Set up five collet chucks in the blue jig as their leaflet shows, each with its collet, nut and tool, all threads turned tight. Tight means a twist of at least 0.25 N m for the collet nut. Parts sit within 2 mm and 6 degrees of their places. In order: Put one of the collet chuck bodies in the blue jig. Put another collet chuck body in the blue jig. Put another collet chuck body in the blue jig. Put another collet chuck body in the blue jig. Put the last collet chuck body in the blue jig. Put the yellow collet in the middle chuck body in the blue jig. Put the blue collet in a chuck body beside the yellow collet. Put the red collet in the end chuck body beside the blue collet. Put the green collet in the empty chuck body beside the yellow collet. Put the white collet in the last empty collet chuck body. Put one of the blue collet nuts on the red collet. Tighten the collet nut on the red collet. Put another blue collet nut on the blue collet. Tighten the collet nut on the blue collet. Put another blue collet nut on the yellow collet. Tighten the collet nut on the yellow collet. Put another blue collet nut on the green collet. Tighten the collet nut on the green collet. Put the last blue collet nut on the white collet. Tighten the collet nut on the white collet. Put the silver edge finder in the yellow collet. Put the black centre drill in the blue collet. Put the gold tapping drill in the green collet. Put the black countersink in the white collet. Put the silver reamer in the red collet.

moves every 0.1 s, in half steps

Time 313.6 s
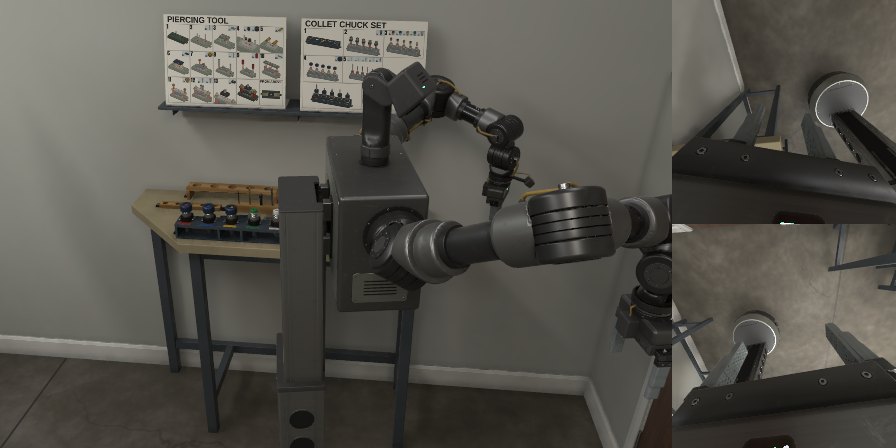C527 R634682463500600500510500401110e579595434 L623718675500600500459500409052e576628704

B511500547
B513501553
L498500501 B514501559
B515501564
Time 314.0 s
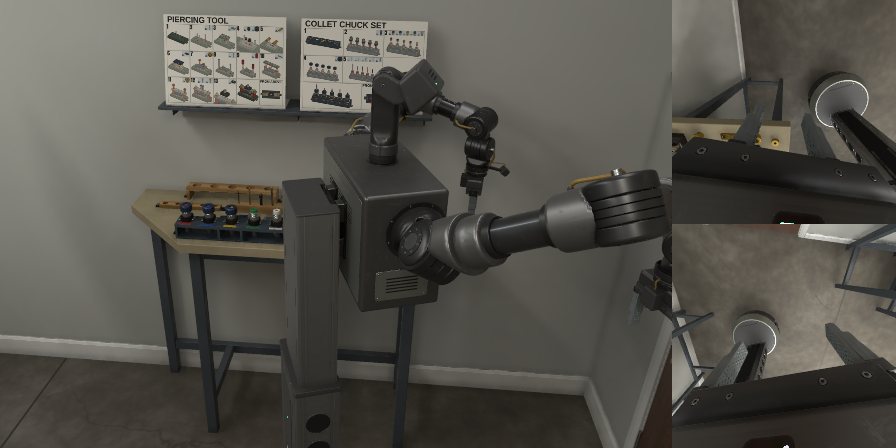C527 R654682486500600500526500403110e603595447 L608718692500600500474500403052e558628713

R502500503 B516501568
L498500501 B518501573
B519501576
B520501580
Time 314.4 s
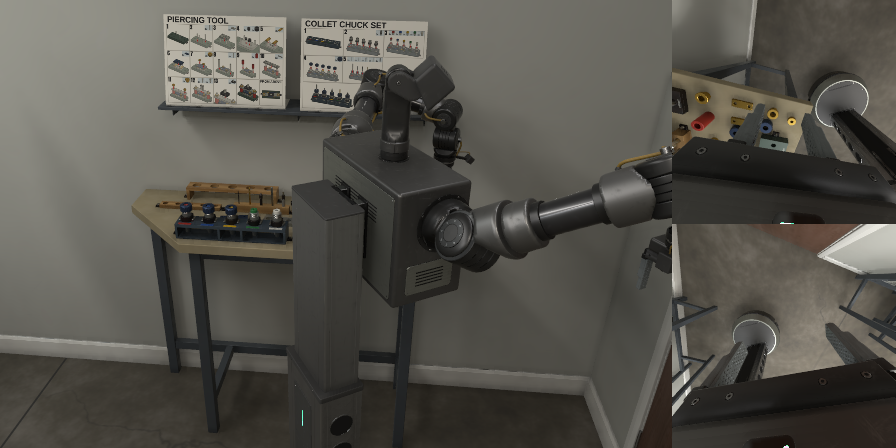C527 R675682521500600500546500411110e633595471 L585718712500600500496500400052e532628722

B520502582
L498500501 B520502585
B520502585
R497498502 B521502585
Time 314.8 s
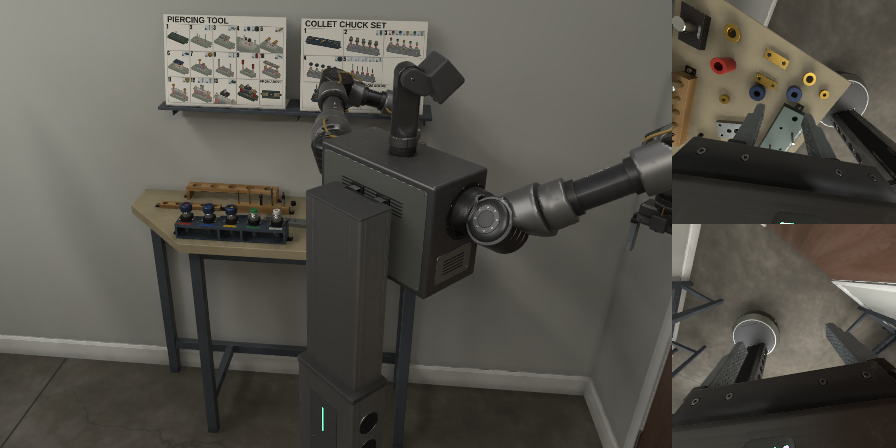C527 R687682560500600500565500424110e660595506 L558718727500600500518500402052e500628724

B521502585
B521502586
B520502584
B520502581
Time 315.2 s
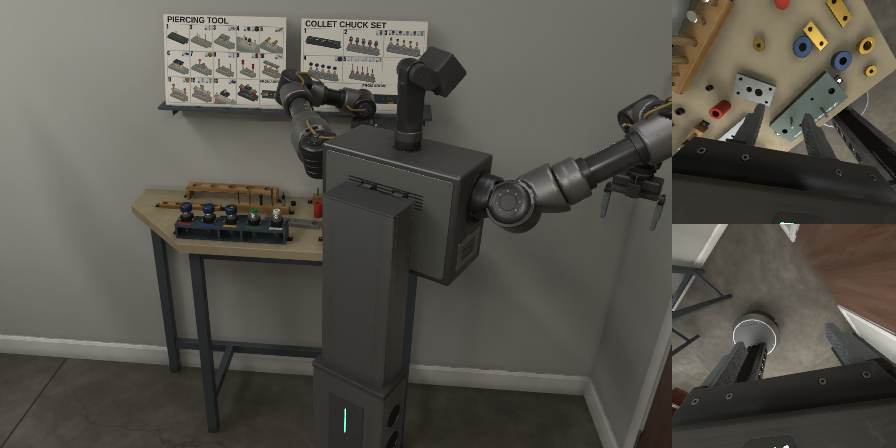C527 R690682612500600500583500445110e678595547 L520718736500600500545500410052e469628719

B520502579
B518502575
R501500497 B517502572
B516501566
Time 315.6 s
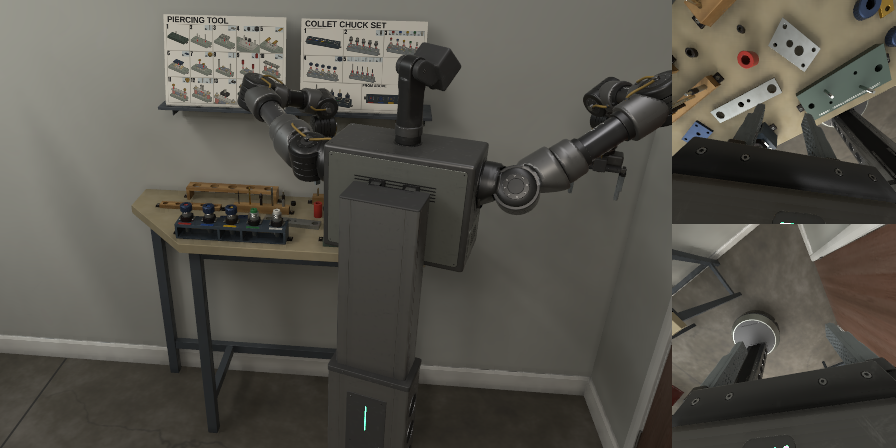C527 R684682648500600500593500462110e684595588 L492718736500600500561500421052e442628707

B515501561
L502498499 B514501558
B512501552
R501500497 B511501546
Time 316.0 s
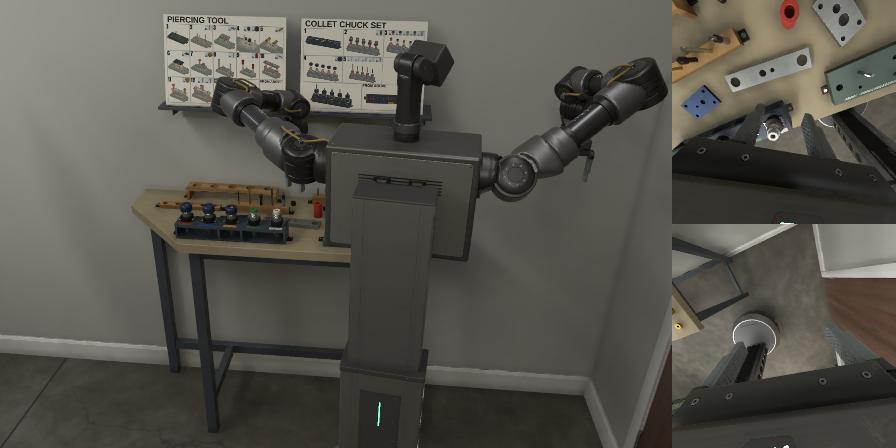C527 R671682680500600500598500480110e684595618 L466718731500600500575500434052e424628694

L502500499 B509501539
B508501532
R502498496 B506501525
B504501517
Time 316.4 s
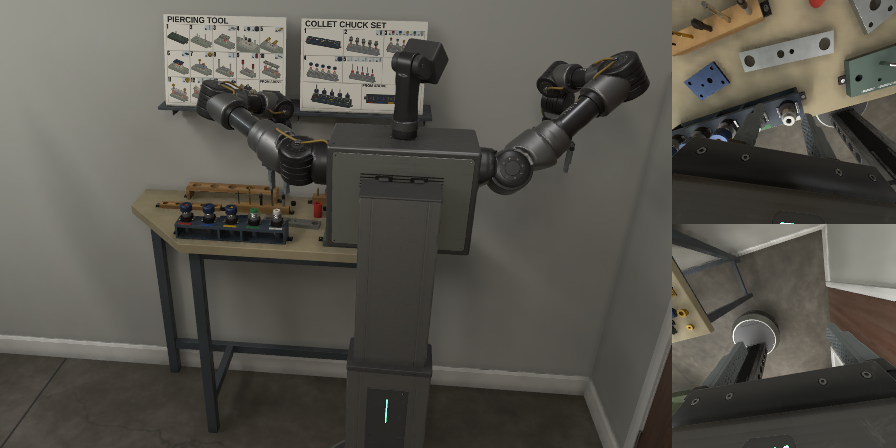C527 R663682694500600500599500489110e681595635 L455718727500600500581500441052e415628686

R502500496 L503498501 B502501510
hold
hold
hold
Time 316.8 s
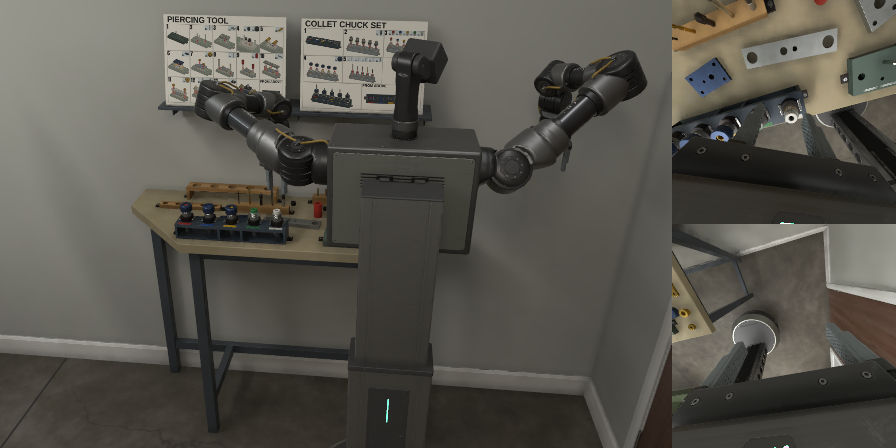C527 R663682695500600500600500490110e680595638 L454718726500600500581500442052e414628685

hold
hold
R500502500 L500504500 B500500500
R500514500e500514500 L500514500e500514500
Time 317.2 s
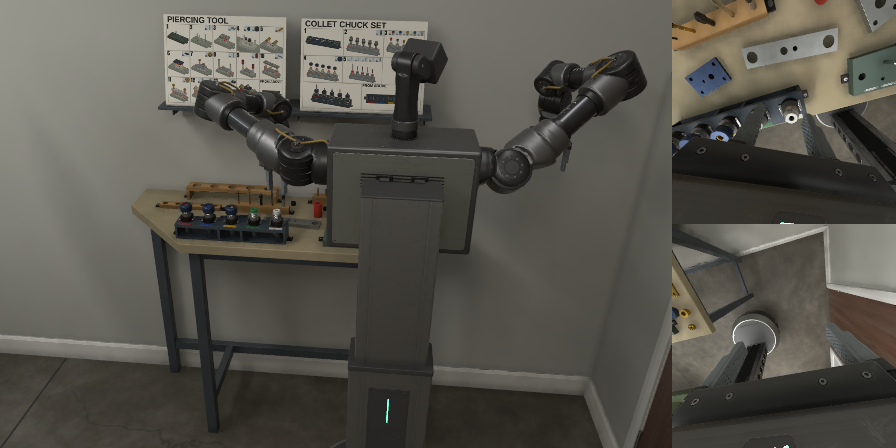C527 R662682695500600500600500490110e680595638 L454718726500600500581500442052e414628685

R500530500e500530500 L500528500e500530500
R500538500e500540500 L500536500e499538498
R500530500e499532498 L500530500e499532498
R500516500 L500518500
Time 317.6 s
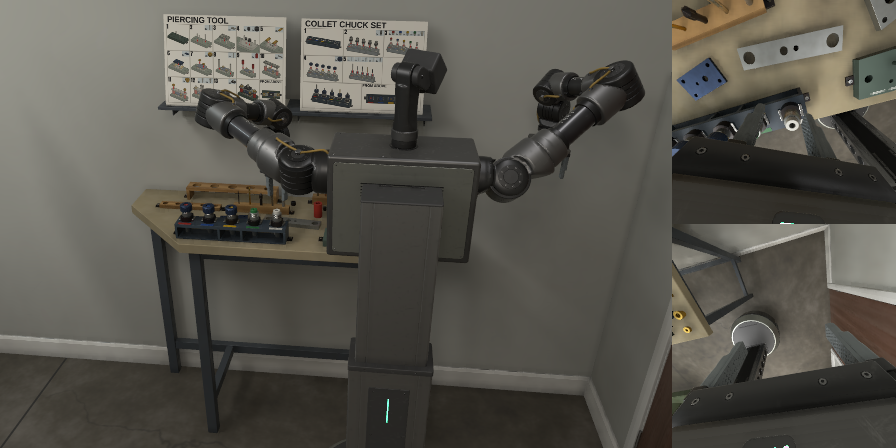C527 R663689695500600500600500490110e680601638 L454724726500600500581500442052e414634685

hold
hold
hold
L500500500
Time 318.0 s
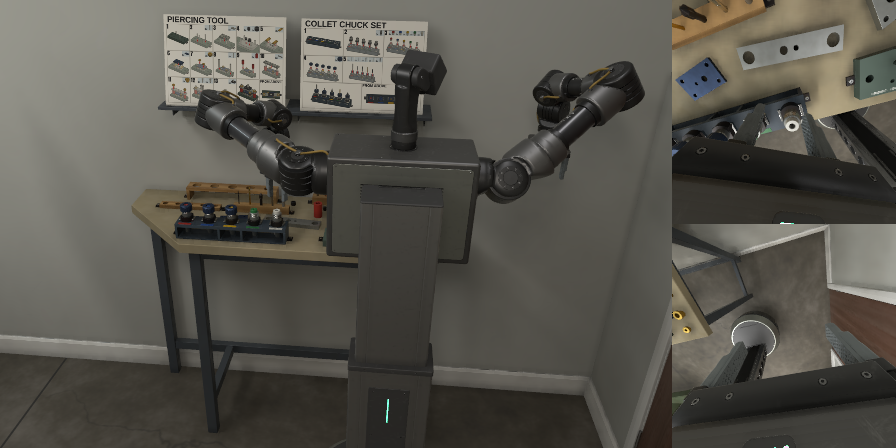C527 R662689695500600500600500490110e680602638 L454724726500600500581500442052e414635685

hold
L503490501500500500503
L507476500
L520472501500490500500e515470504
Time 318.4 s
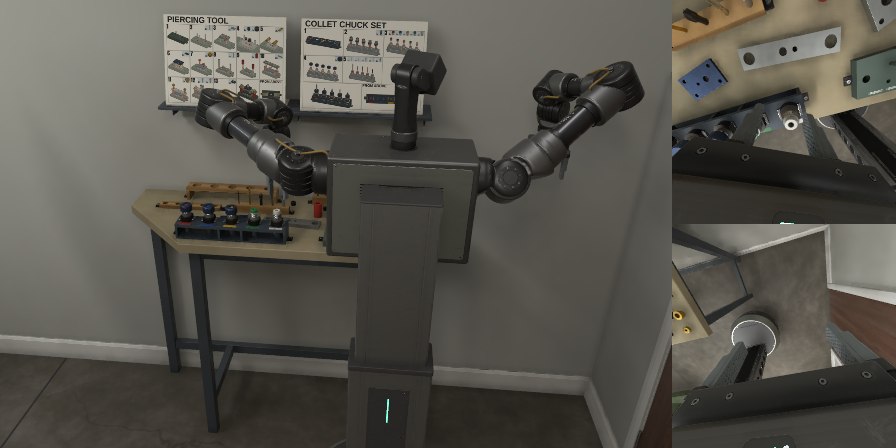C527 R662689695500600500600500490110e680602638 L454722727500600501581500442055e414634685

L538482503504474499500e526472514
L563500508506456498500
L589514510509442496500
L608526514511432495500
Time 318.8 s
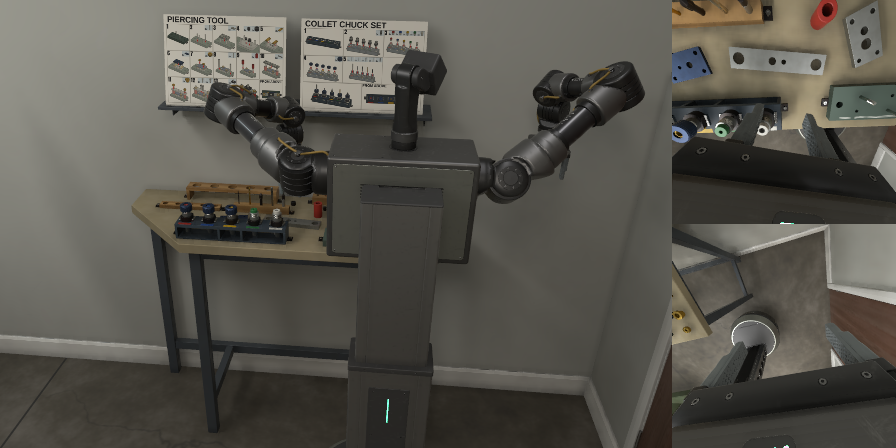C527 R663689695500600500600500490110e680602638 L465721728501600504593501464055e420632689

L619528516514426493500
L625530515515422490500e587518558
L627528514514420488500
L627528514513420487500
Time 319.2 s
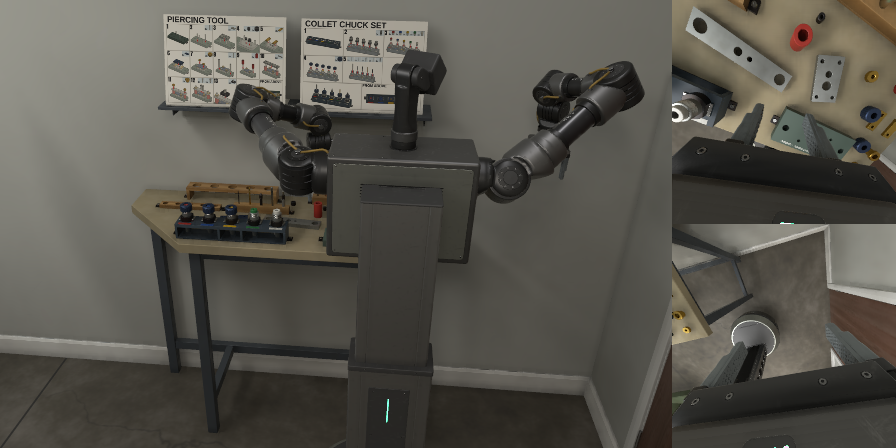C527 R663689695500600500600500490110e680602638 L492728732501599515598496521055e437635700

L626528516513422484500
L628528515514420481500
L625528515513422479500
L625528515514422478500e614534527
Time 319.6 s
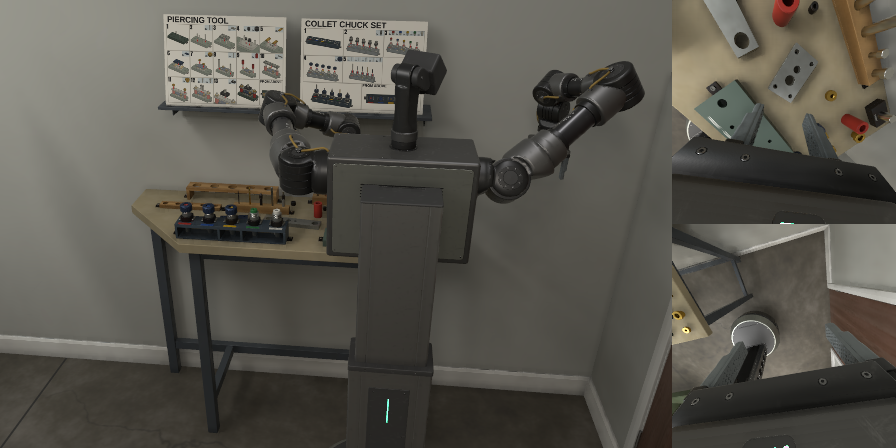C527 R662689695500600500600500490110e680602638 L517733735502597525572481566055e457642709

L628528515513422477500e619534519
L623528514512426475500
L613524514510432476500
L592520511510444479500
